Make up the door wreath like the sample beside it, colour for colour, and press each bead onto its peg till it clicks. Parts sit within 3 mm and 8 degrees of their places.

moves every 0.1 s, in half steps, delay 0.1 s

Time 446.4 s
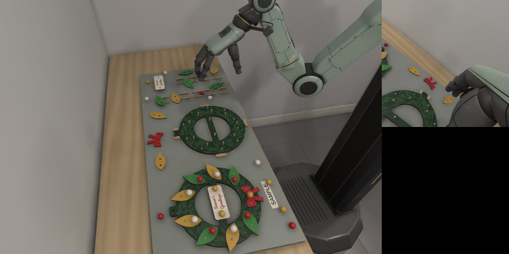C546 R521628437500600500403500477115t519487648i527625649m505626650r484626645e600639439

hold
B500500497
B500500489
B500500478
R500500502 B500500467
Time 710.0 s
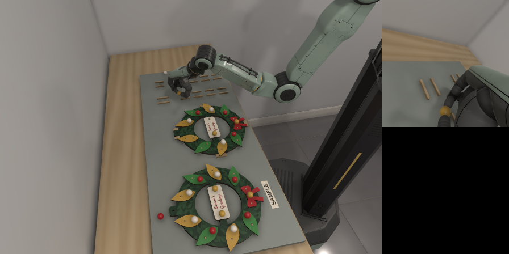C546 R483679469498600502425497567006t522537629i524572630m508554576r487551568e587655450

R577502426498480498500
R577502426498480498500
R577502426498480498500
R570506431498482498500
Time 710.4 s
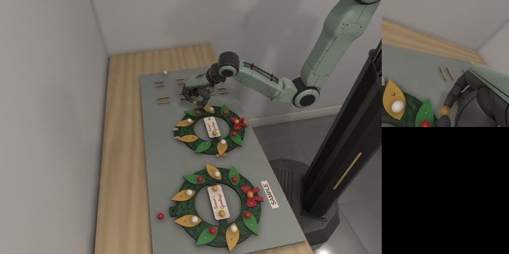C546 R498678455498600502417497556006t522537629i524572630m508554576r487551568e605660447

R561514439498484500500
R546524453498488500500
R527534474498492498500
R512532488t502504498
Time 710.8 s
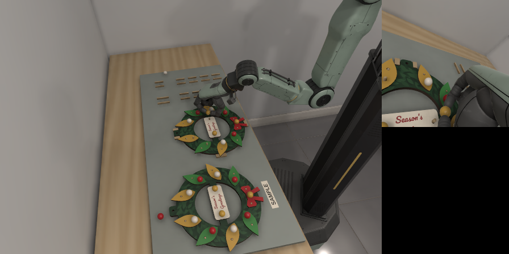C546 R513682442497600501411497546006t522537629i524572630m508554576r487551568e619661448

R503518496t502502499i500498500m500500501r500500501
Rm500499503r500499503
Rm500499504r500499504
Rm500500504r500499503
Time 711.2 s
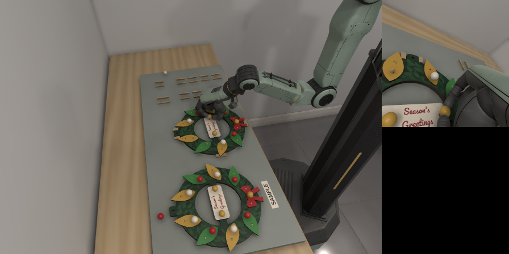C546 R513685441498600501411498545006t523537629i524572631m508553578r487551570e621661448

hold
hold
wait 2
R502502502
R500504502
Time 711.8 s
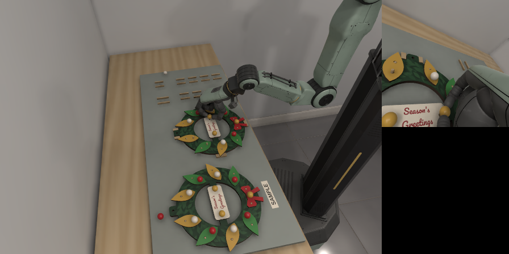C546 R513685441498600501411498545007t523537629i524572631m508553581r487550572e621661448

R500506500
R500506500
R500508500
R500508500
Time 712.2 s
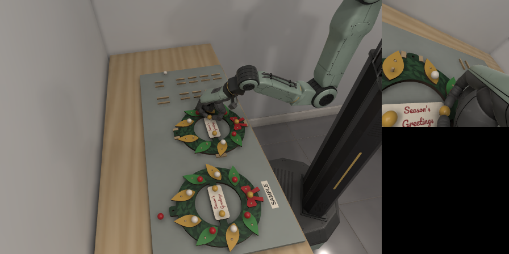C546 R513686441498600501411498545006t523537629i524572631m508553581r487550572e622661448

R500506500
hold
hold
Rt499502500r500500501
Rt500501500i500499500
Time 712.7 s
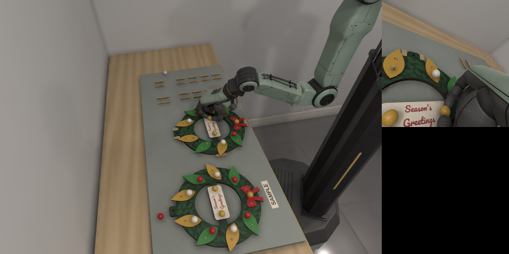C546 R513688441498600501411498545006t523537629i524572631m508553581r487550572e622661448

Rt500499500i500501500r500500499
Rr500500499
Rt500499500i500501500
Rt501498500i500501500
Rt501496501i500503500
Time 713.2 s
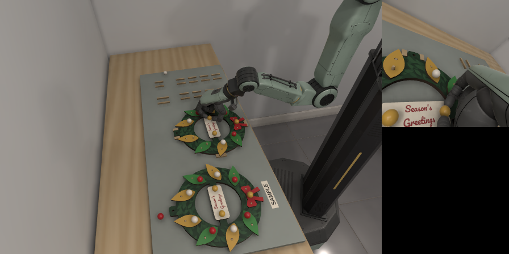C546 R513688441498600501411498545008t523536629i524573631m508553581r487550572e622661448

Rt500496500i499505500
Rt500498500
Rt500501500i500501500
R500498500t500502500
R500488500
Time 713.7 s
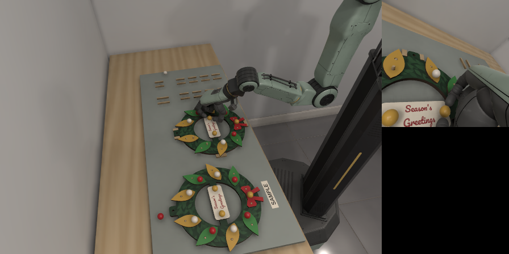C546 R513688441498600501411498545014t523532629i523578631m508553581r487550572e622661448

R500478500i500502500m500500503r500499503
R496476501502500502500t499500500m500499505r500499505
R489478504501500504500m500499506r500499506
R481486507501500504500t499500500m499500505r500499504
